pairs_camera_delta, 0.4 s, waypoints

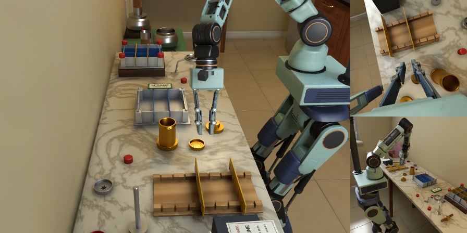R 93 34 1043, 0 98 20, -100 1 -6, 22. Base. Camera 704, 1 -85 -53

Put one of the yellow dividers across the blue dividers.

position x=+76 y=+84 z=-107 | base forward=+0 left=+0 turn_left=+0.0
